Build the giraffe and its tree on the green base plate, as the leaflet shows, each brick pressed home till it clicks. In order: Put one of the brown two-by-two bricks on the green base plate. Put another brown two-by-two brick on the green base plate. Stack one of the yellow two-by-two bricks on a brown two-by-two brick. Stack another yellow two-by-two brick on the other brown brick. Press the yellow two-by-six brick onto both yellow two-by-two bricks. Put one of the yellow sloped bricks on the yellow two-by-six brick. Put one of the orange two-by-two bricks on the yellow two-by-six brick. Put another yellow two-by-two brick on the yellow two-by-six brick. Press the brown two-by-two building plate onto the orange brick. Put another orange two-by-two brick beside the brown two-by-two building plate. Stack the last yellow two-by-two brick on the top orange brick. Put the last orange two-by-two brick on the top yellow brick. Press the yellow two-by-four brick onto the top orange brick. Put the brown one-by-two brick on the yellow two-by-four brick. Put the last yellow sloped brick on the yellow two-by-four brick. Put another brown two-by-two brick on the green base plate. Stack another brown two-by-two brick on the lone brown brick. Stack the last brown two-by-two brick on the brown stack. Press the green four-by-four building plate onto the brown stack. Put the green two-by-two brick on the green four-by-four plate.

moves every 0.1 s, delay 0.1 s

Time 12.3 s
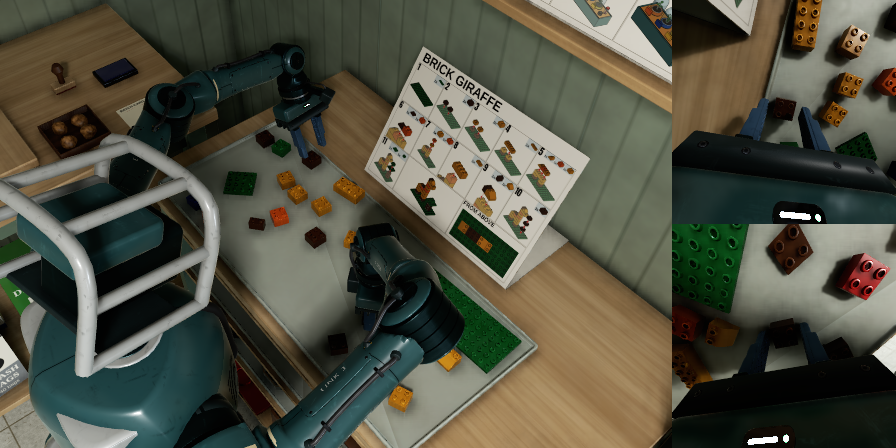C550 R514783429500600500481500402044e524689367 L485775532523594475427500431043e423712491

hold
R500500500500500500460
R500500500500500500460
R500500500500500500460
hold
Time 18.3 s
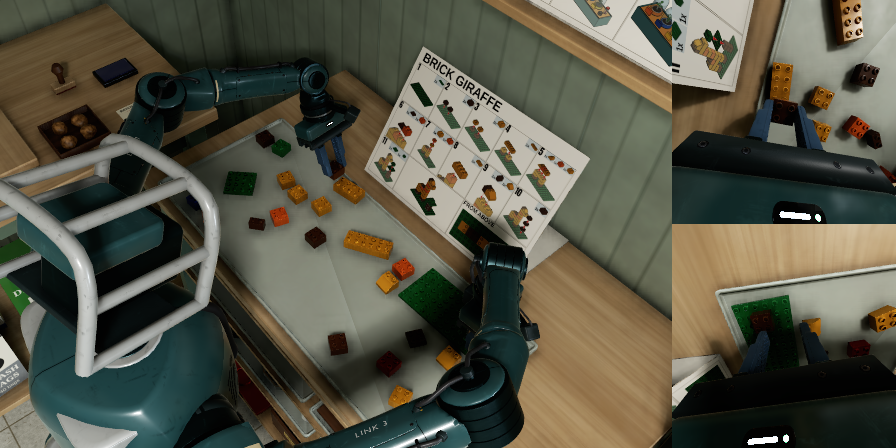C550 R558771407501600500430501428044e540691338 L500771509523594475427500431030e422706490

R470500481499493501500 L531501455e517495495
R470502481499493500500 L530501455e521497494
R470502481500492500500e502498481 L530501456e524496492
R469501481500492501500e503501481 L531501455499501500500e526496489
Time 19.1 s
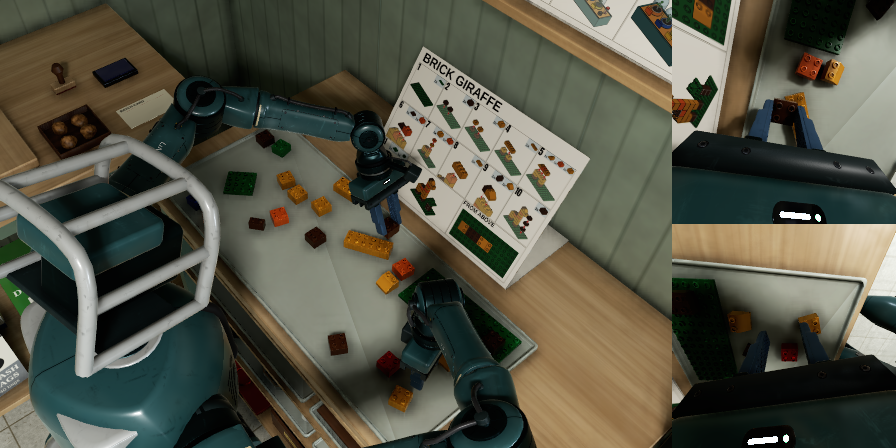C550 R532772392501600500447501415044e540686324 L527772469523594474426499433030e444702481

R484504490500498501500 L531501456
R488505492500498501500 L530501456
R492506495 L530501455500501500500e532503473
R496506498 L531501456e532503469
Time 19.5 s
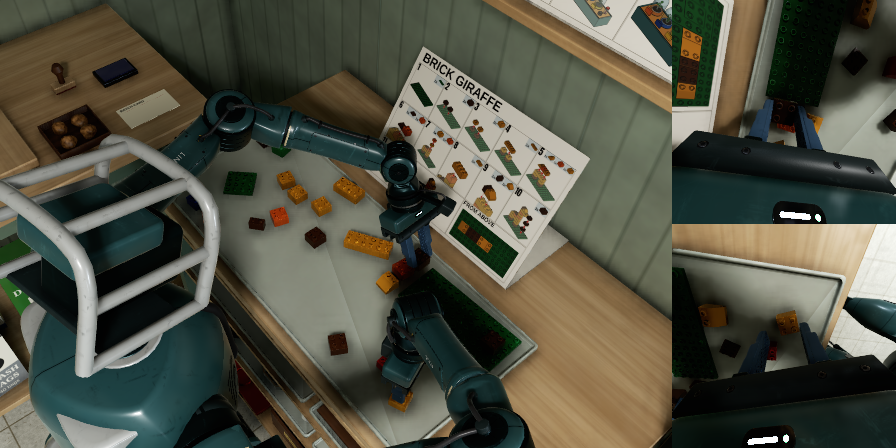C550 R526774388500600500450500413044e540686322 L539772452523594474426500433030e454703474

R499505499 L530502457e530504467
L528504459e527508467
L523507466e523510470
L518511475
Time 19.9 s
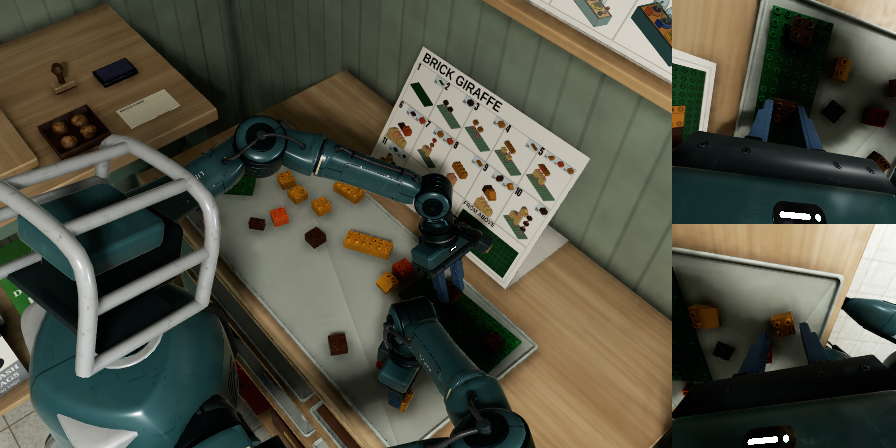C550 R525776387500600500450500413044e540687323 L552774433522594474425499434030e468706459

L511514485
L504512494500501499500
L501508499
hold
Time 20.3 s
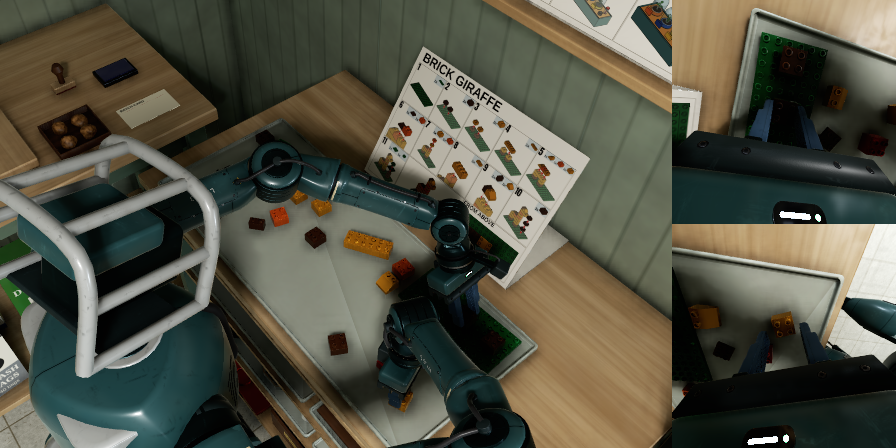C550 R525776387500600500450500413044e540687323 L557779426522594474425500434030e473711452

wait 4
R500500500
hold
hold
R500507501 L501502500500499500500
R500514501 L502501499
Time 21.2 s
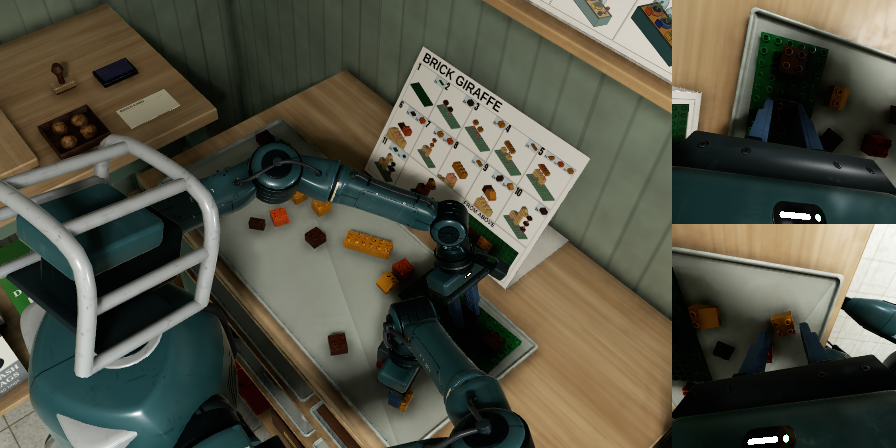C550 R525776387500600500450500413044e540687323 L557779426523594474425500434030e473711452

R500516500 L502502499500499500500
R500514500e504512502 L501504500
R499511500e504513501 L500508500
R500508500e503510500 L500513499
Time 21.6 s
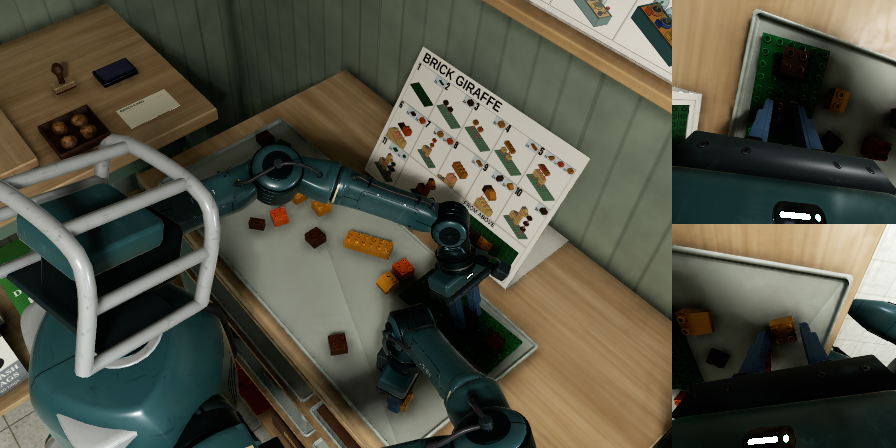C550 R525782388500600500450500413044e542690324 L558779425523594474426500433030e473711451

Re502506498 L500513499
L500510499
L499506500
L499502500
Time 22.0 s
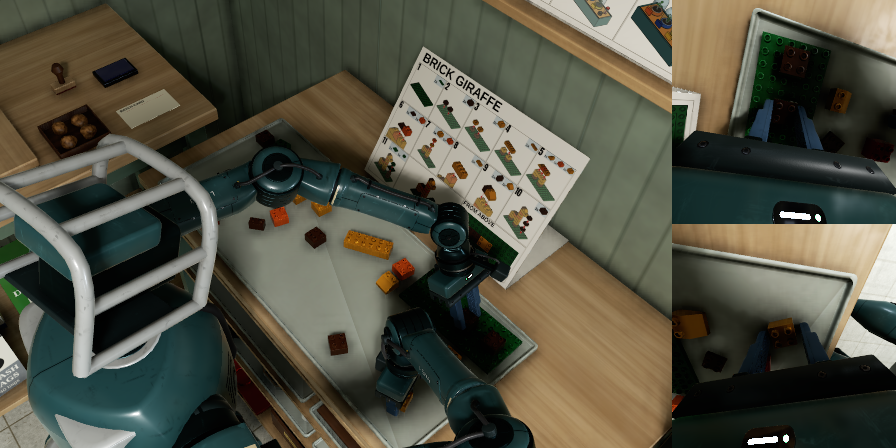C550 R525784387500600500450500413044e542693324 L558780425524594474426500433030e473712451

L499501500
hold
hold
hold
R500500500500500500460 L499501501500500501513
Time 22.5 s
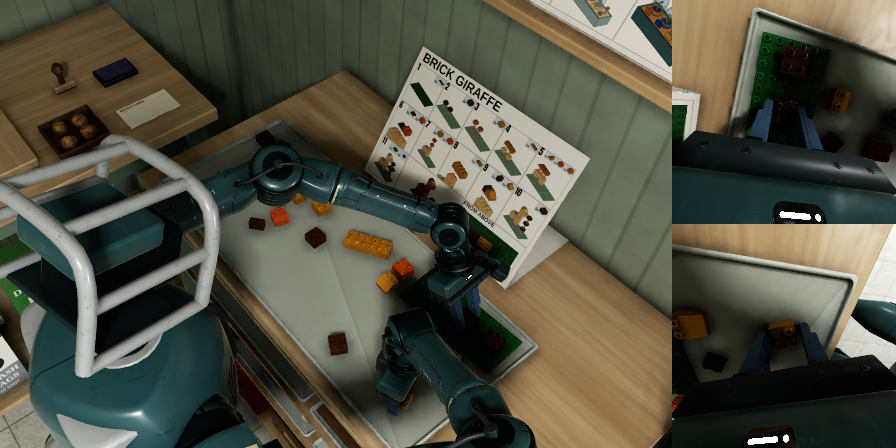C550 R525784388500600500450500413044e542693324 L558780425523594474426500433030e473712451

R500500500500500500460
R500500500500500500460
hold
hold
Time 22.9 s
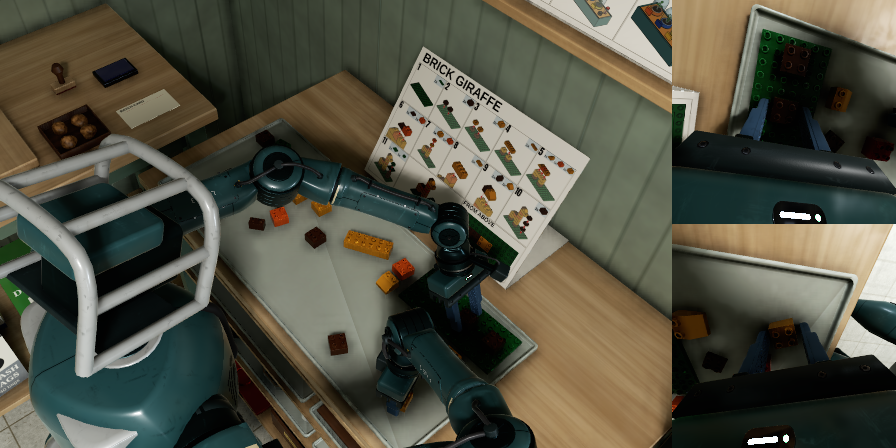C550 R525784388500600500450500413043e542693324 L558780426523594474426500433043e473712451

hold
R500501500500500500466
hold
R500499500 L500498500
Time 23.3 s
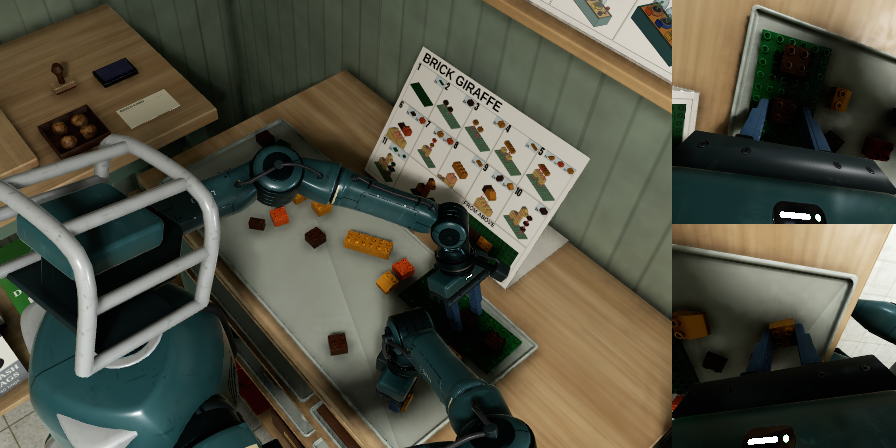C550 R525784388500600500450500413031e542693324 L558780426523594474426500433043e473712451

R501494501 L498490502
R503487502 L495481506
R509484506 L488474514e487477517
R517484511500502500500 L480472522500501500500
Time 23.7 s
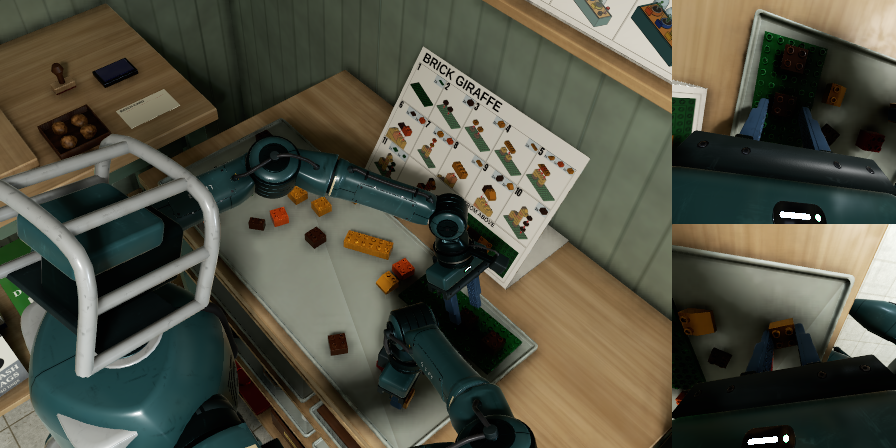C550 R526780388500600500450500413031e542692323 L556775427523594474426500433043e472709453

R525487516500505500500 L472479531500502500500
R531490520500507500500 L466489537500503500500
R534493522500508500500 L463498539500503500500e465492535
R536494523500509499500 L462502539500503501500e465495531
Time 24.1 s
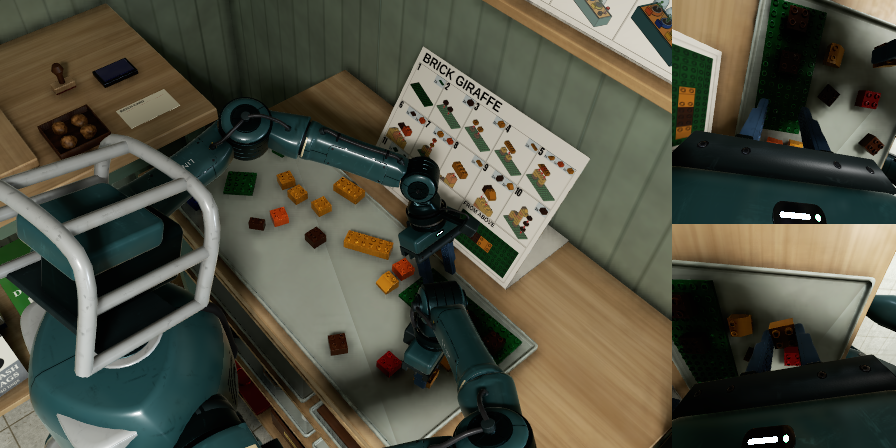C550 R538775395499600500443499418031e542692325 L543767441523594474424501435043e461701467

R536494523500510499500 L462503539499503501500e464498528
R536495523500510499500 L462503540500503501500e463501526
R535496523500509499500 L462503540500503501500e463502523
R533497521501508500500 L462504539500503500500e463502520
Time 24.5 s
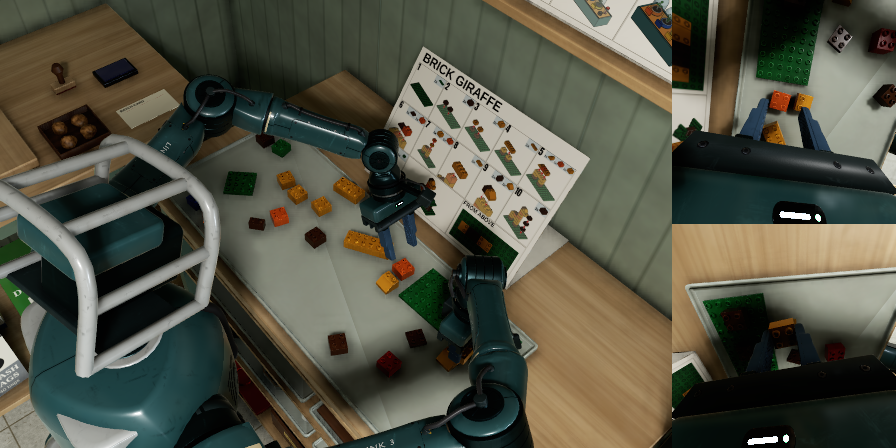C550 R555772407500600499431499428031e541696337 L524768461521594473421500439043e440699482

R529500518501506500500 L462504540500503500500e463503517
R524503515500505499500 L462503540500503501500e464503514
R518507512 L462503540500503501500e466505512
R512510508 L462503539500503500500e467506510
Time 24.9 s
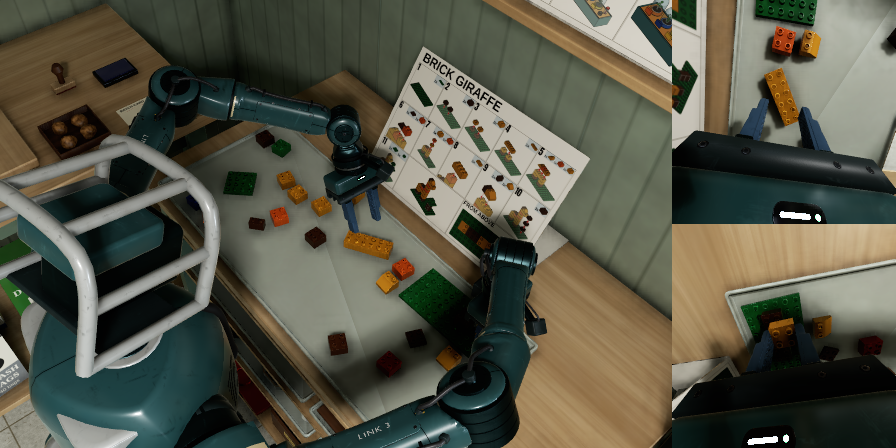C550 R565772413500600500426500433031e540700344 L510770476520594472418500442043e428700488

R506511503 L464504538500503501500e469506507
R502508501 L467504535500502501500e474506505
L473505529500502500500e480506504
L479507522e484504502
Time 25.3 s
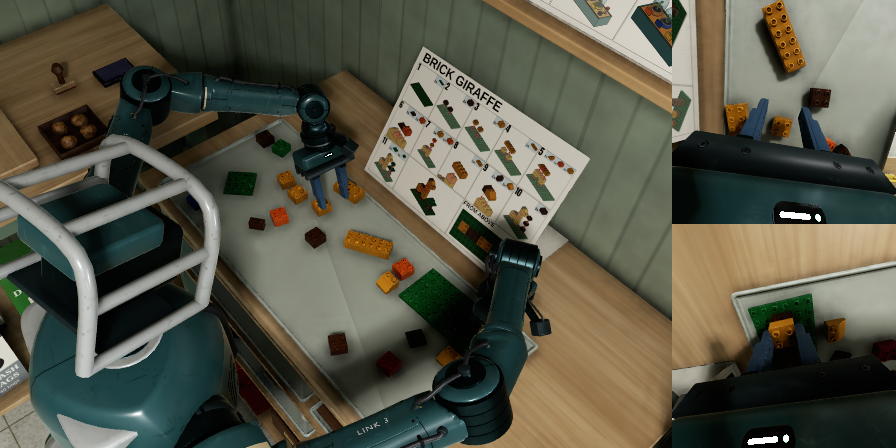C550 R568776414500600500426500433031e539703348 L493772494519594471416500446043e412704492

L488509513e493503501
L495509505e499505501
L499505501
hold
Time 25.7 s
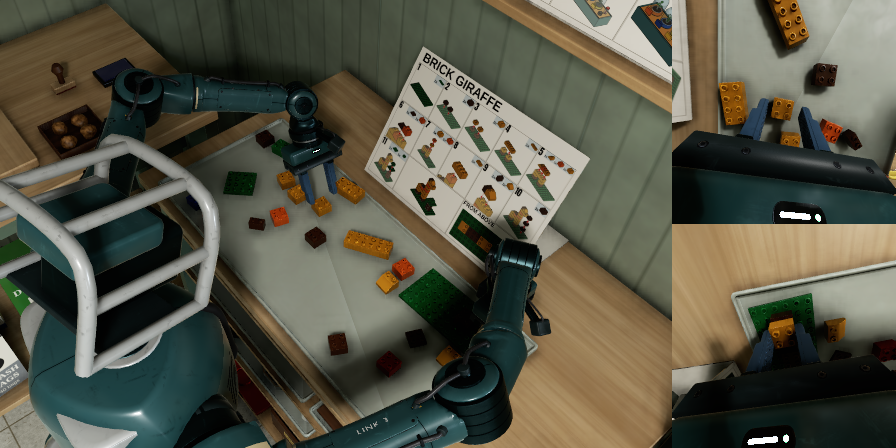C550 R568776414500600500426500433031e539703348 L490775497519594471416500446043e410705492

hold
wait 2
R502501498500501500500 L500507500
R503501496 L500513501
R502502497 L500515501
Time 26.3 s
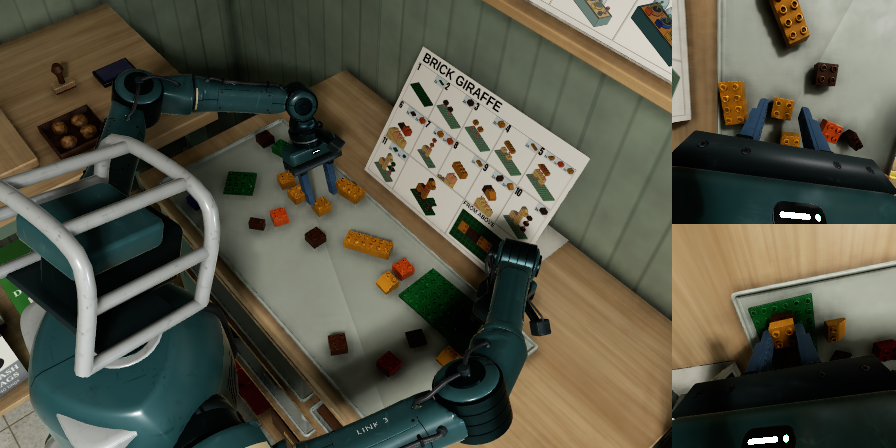C550 R568776414500600500425500434031e540703347 L490777497519594471416500446043e411707492

R500504499 L500513500
R500508500 L499510500
R500513500 L500507500
R500512500
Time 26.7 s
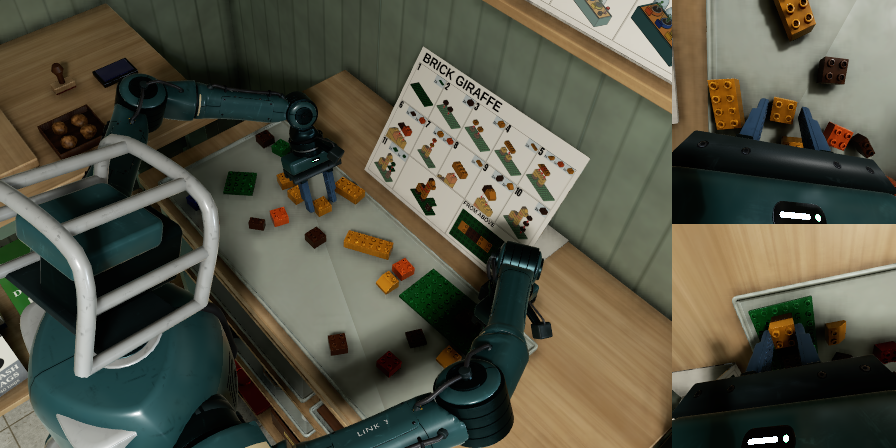C550 R568777413500600500425500434031e540703347 L490781497519594471416500446043e411708492

hold
R500506500
R500502500
R500501500
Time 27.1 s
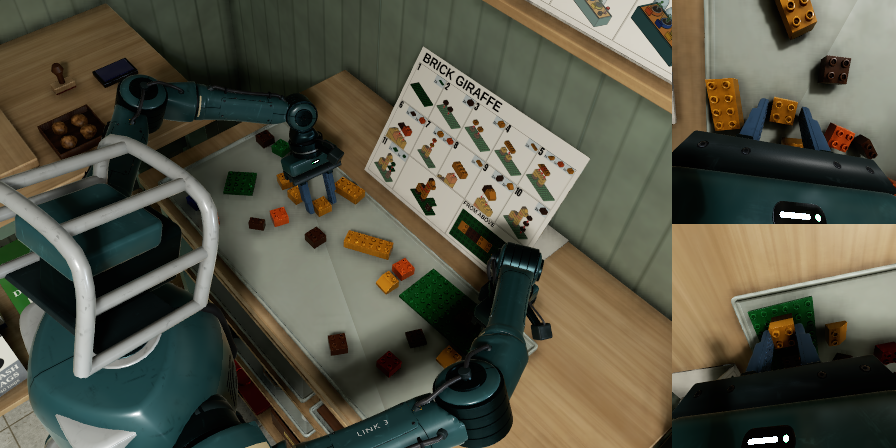C550 R568777413500600500425500434031e540704347 L490782497519594471416500446043e411709492

L500500500
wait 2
R499501500500500500513 L500500500500499500460
L500500500500499500460
R500500500 L500500500500500500462
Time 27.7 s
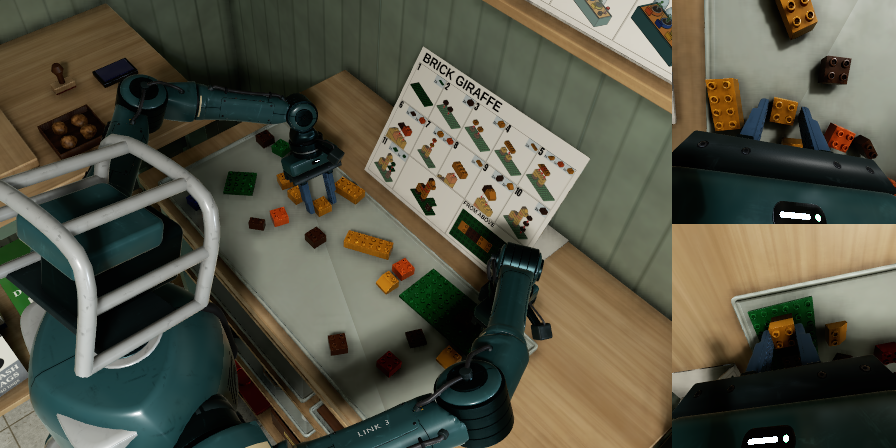C550 R568777413500600500425500434035e540704347 L490782497519594471416500446038e411709492

hold
hold
hold
R500496500 L500496500
R500489500 L501487500
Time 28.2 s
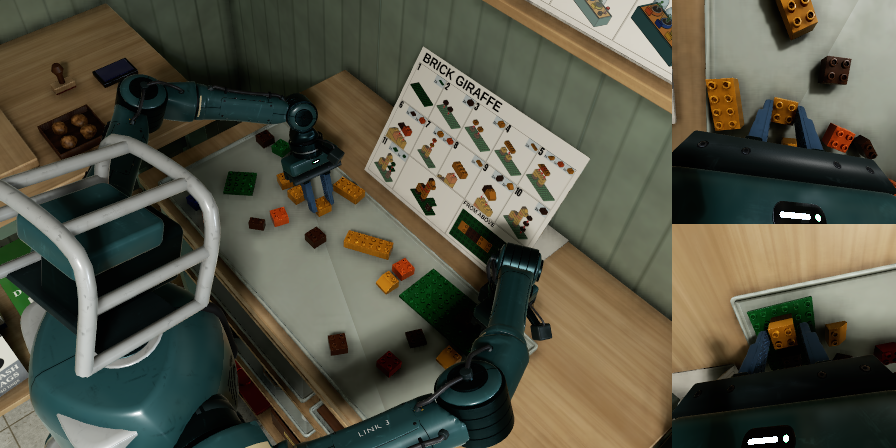C550 R568777413500600500425500434044e540704347 L490782497519594471416500446030e411709492

R498484498500502500500 L505479496
R495484495500506500500 L511476489e506486498
R493485492500511500500 L519480479500499501500
R491487489500516501500 L529486470500498500500
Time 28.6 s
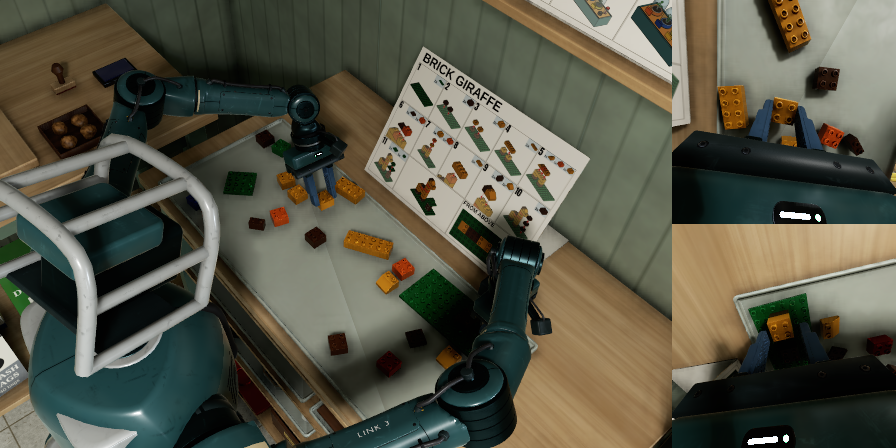C550 R567771412501600500421501439044e540699343 L493773494519594471416500446030e413704491

R488490486500521501500e501484485 L534493465500498500500
R486494484499527500500e500483483 L535497463500498500500
R485497483499531500500e500485483 L536499462500497500500
R485500484500532500500e499486484 L536499462500497499500
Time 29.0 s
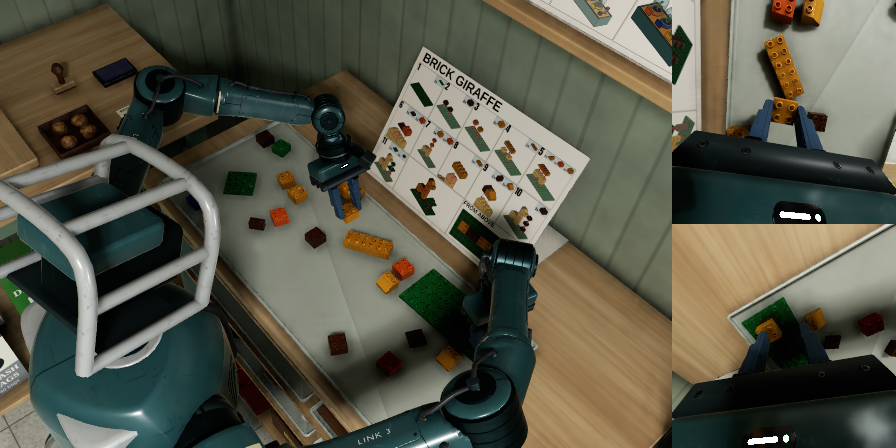C550 R561767406500600500405500470044e540692336 L508770479519594472418500443030e426701488

R486501484500532500500 L536499462500497499500
R486501484500531501500 L535499463500497500500e535496484
R486501484500532501500e502498483 L536499462500497500500e536496481
R486502484499532500500e502500483 L536498462500498499500e535498480
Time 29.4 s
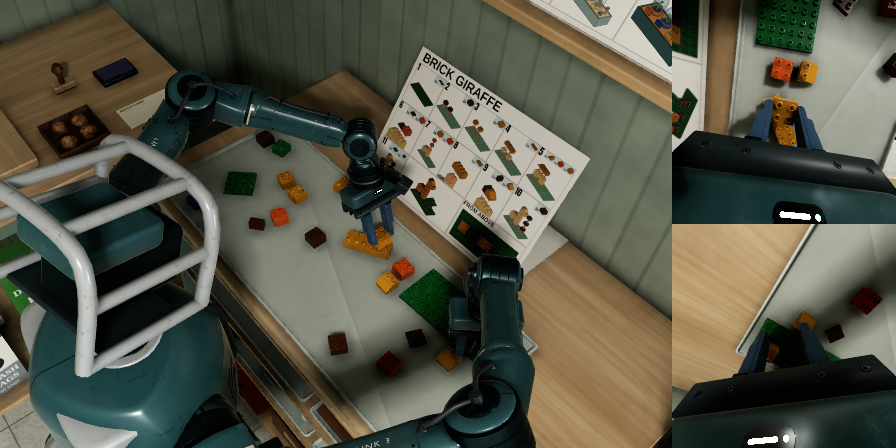C550 R555767399500600500401500517044e540688329 L523770462520594473421500439030e442700481

R486502485499531500500 L536499463500498499500e536500477
R486502486500529500500e501498485 L536499464500497499500e534501474
R486503485500526500500e502503483 L536499463500497500500e534503472
R487504485500522500500 L536499462500497500500e532505469
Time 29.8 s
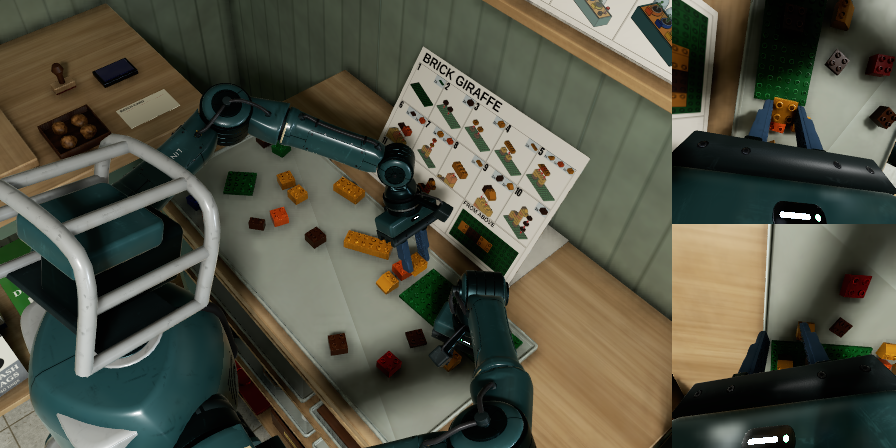C550 R549768393500600500416500555044e540687324 L537769448522594474423500437030e453700473

R489504488500517500500 L534500464e531507467
R491505490500512501500 L531501467500498499500e529509467
R494506493499508501500e502507493 L526505472e523511471
R497507496e504511495 L519511480
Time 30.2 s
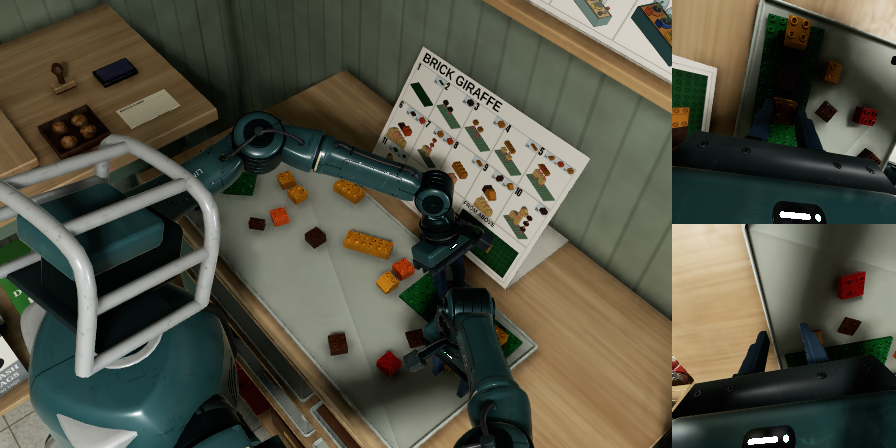C550 R544770387500600500435500576044e541688317 L553770430522594474425500434030e470704456

R498505498e503508497 L511513488
L505511496
L501508500
hold
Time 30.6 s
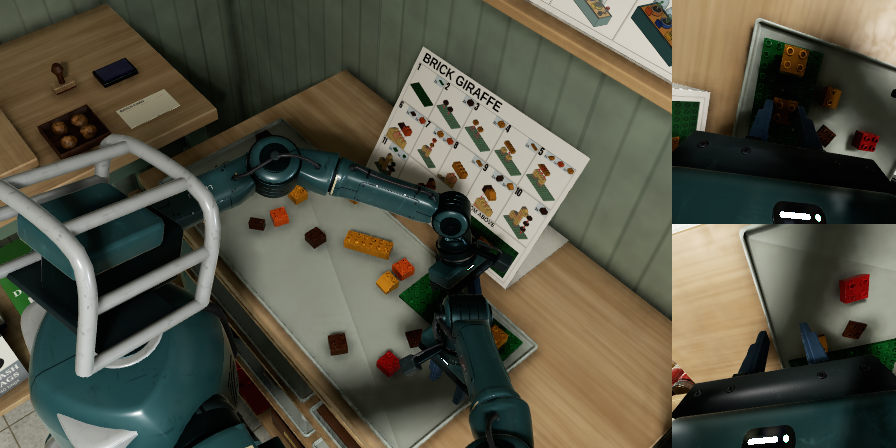C550 R543772386500600500436500577044e542690317 L558774426523594474425500433030e472708452

hold
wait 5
R500501500 L500502499
L501501498
L501502498
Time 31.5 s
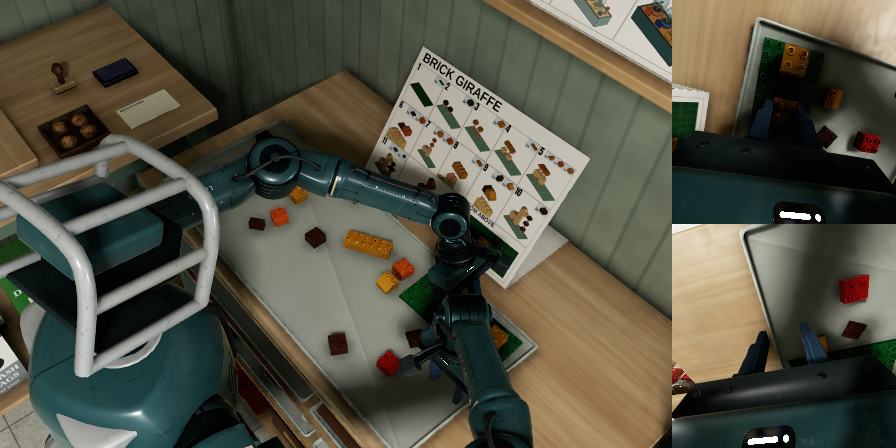C550 R543772386500600500436500577044e542690317 L558775426523594474425500433030e472708452

L501504499
L500508499
L500513499
L500513499
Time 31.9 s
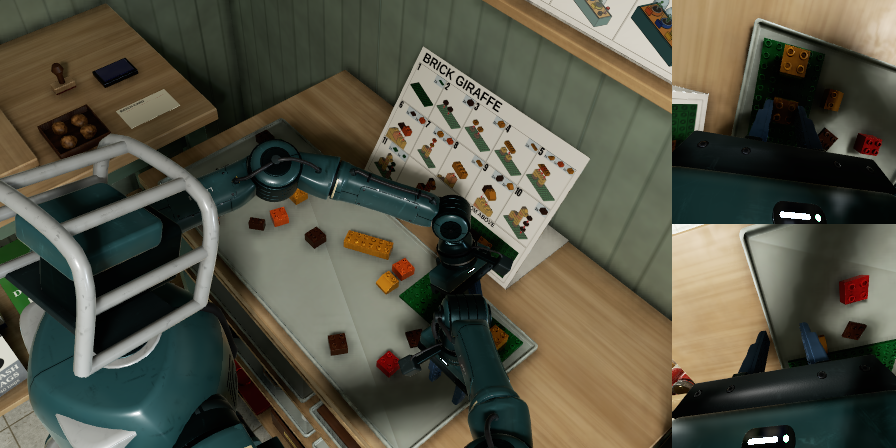C550 R543772386500600500436500577044e542690317 L558776425523594474425500433030e473709451

L500510499
L500506500
L499502500
L499501500
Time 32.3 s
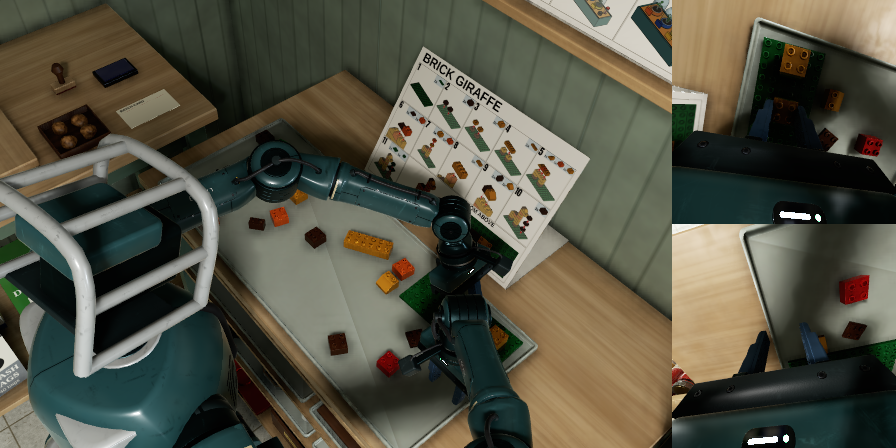C550 R543772386500600500436500577044e542690317 L558776425523594474425500433030e473709451

hold
hold
hold
L500501500500500501513
hold
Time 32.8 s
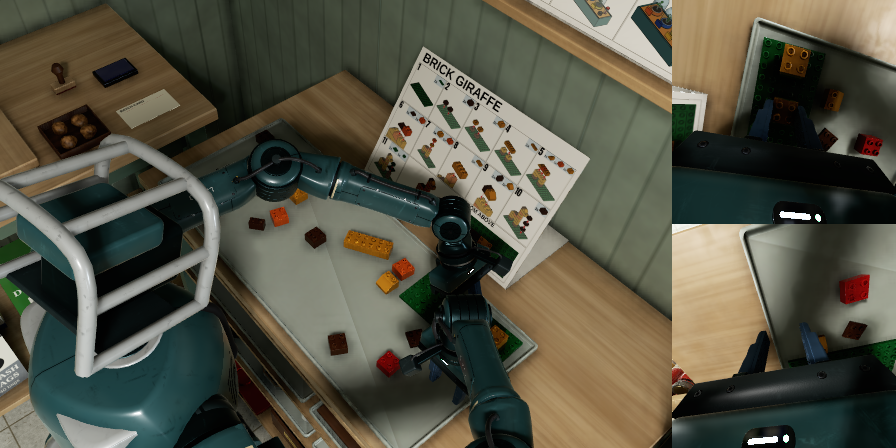C550 R543772386500600500436500577044e542690317 L558776425523594474425500433034e473709451

hold
hold
L499498501
L498491503
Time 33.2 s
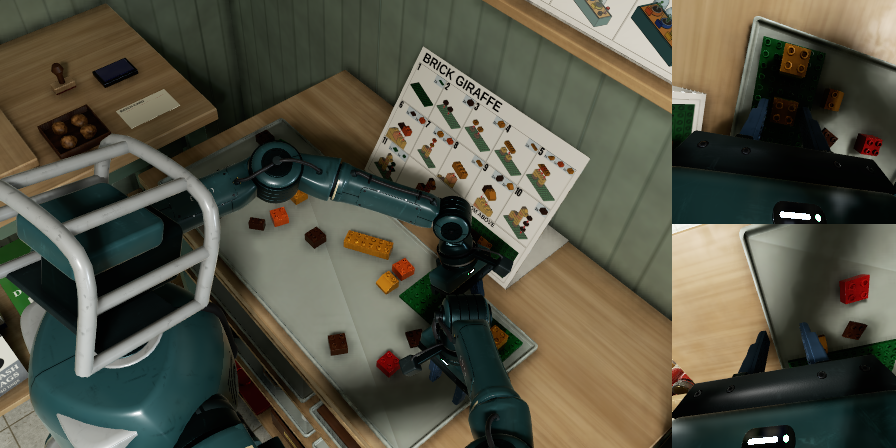C550 R543772386500600500436500577044e542690317 L558776425522594474425499433043e473710451

L496483506
L491477511500498500500
L485474516500496500500e483475520
L478480524500493500500e477474526
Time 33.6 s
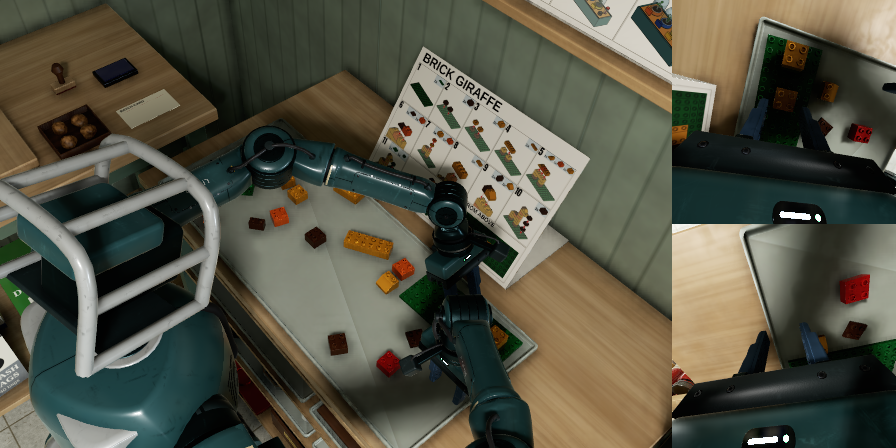C550 R543772386500600500436500577044e542690317 L554767430523594475427500431043e468702457

L472490530500491500500e471480531
L468499534500490500500e467485532
L466505536500488500500e466488530
L465508535499487501500e466491527
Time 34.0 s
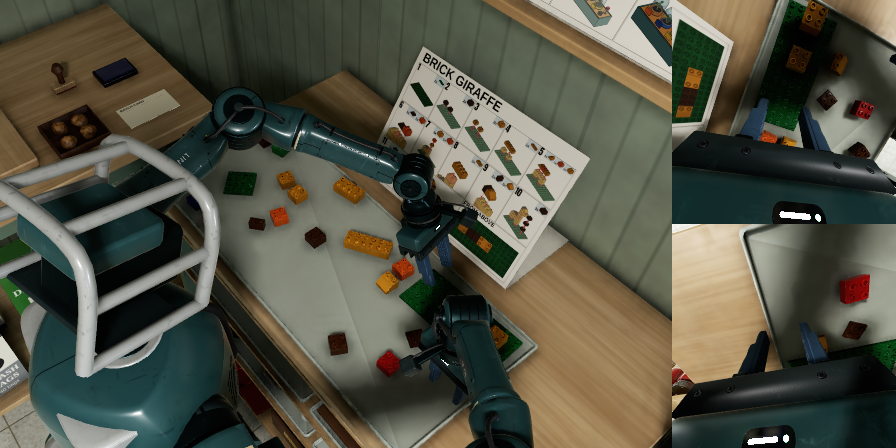C550 R543772386500600500436500577044e542690317 L541765444528594480439501421043e455694471

L465508536499487501500e466492524
L466508536500488500500e464494522
L466508535500489500500e465500521
L469509532500490501500e467506519
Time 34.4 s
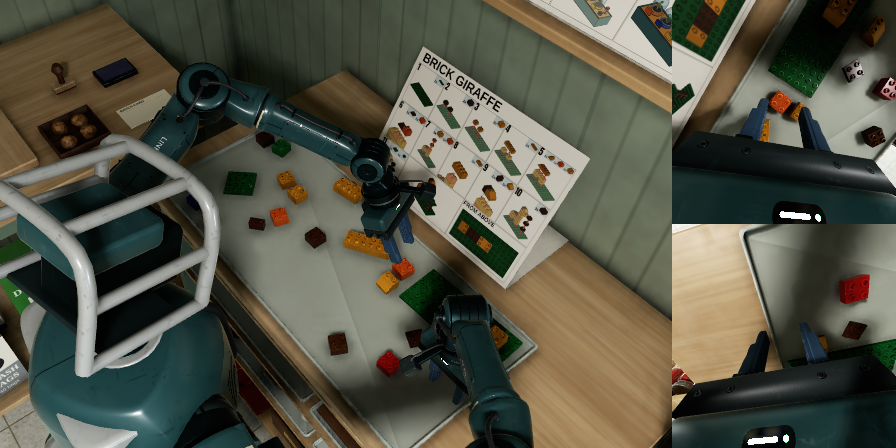C550 R543772386500600500436500577044e542690317 L525769460531594484455500411043e439692481

L473508529500492501500e469508516
L477509523500494501500e475511513
L483510518500496500500e481512510
L490510510e490510506
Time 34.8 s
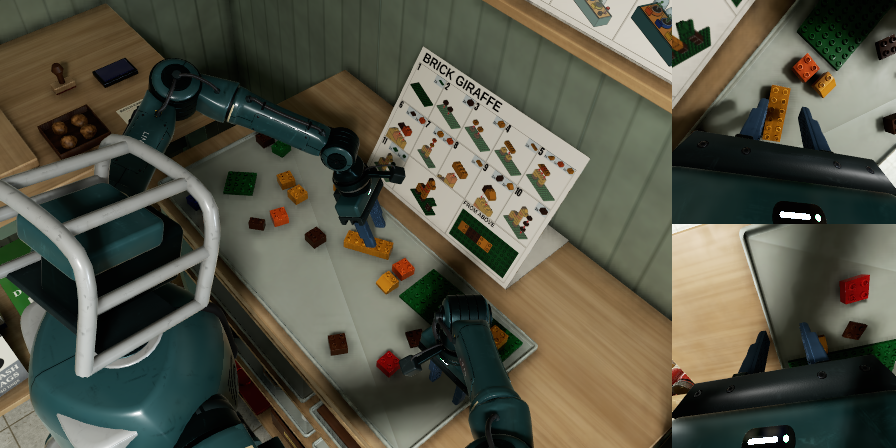C550 R543772386500600500436500577044e542690317 L516772470532594487464500407043e429695486

L496508504
hold
L500502500
hold
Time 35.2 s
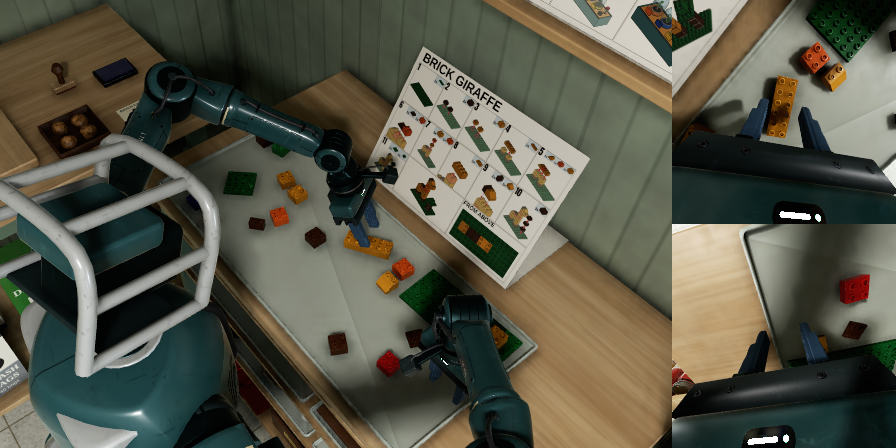C550 R543772386500600500436500577044e542690317 L514775471532594487464500407043e426698488

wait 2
L500506501
L500513501
L500516501
L500514500
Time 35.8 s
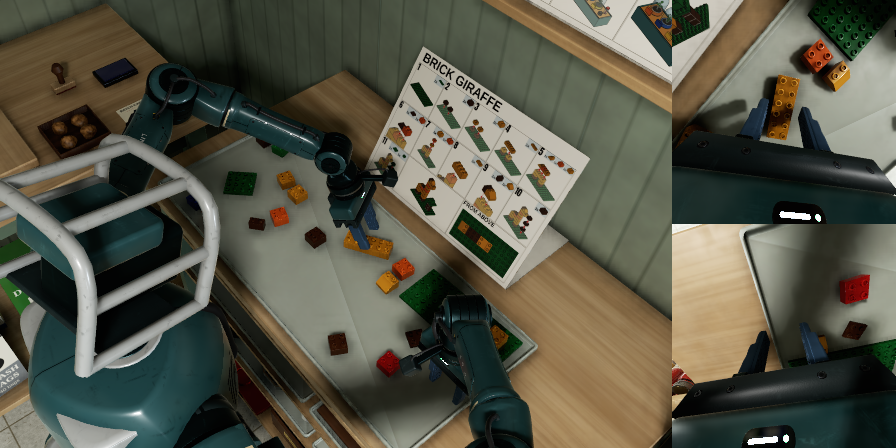C550 R543772386500600500436500577044e542690317 L514777472532594487464500407043e427700488

L500510499
L500507500
hold
L500501500
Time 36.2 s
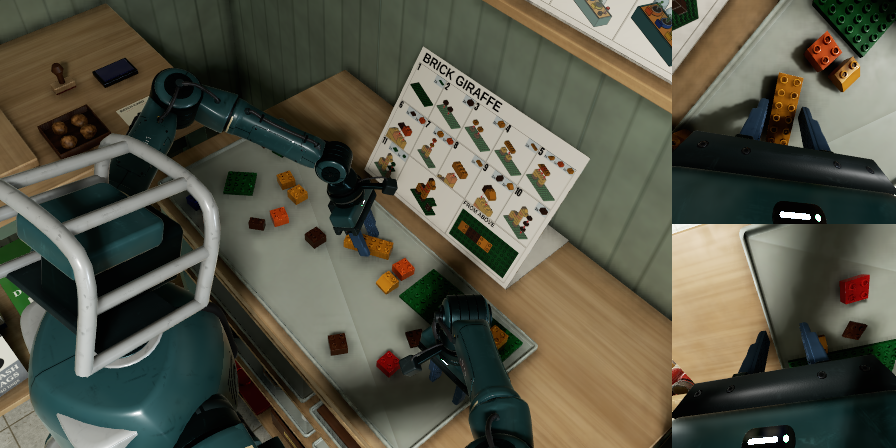C550 R543772386500600500436500577044e542690317 L514782472532594487464500407043e428702488

hold
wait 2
L500500500500499500460
L500500500500499500460
L500500500500500500460
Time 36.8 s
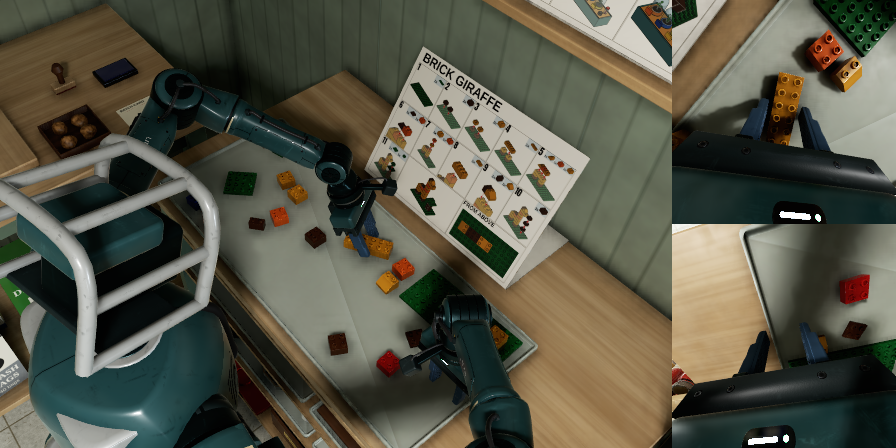C550 R543772386500600500436500577044e542690317 L514783472532594488465500406042e428702488

L500500500500500500467
hold
hold
L500498500
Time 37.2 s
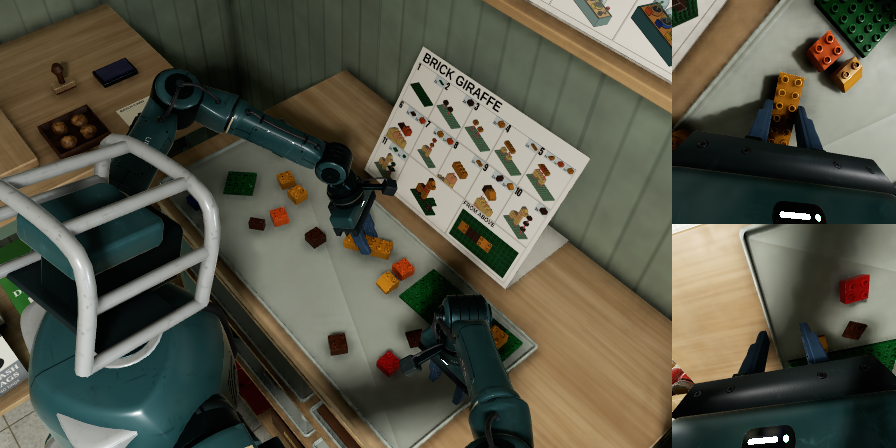C550 R543772386500600500436500577044e542690317 L514783472532594488465500406030e428702488

L500491500
L501483499
L506477493500502500500e504487496
L513476486500504501500
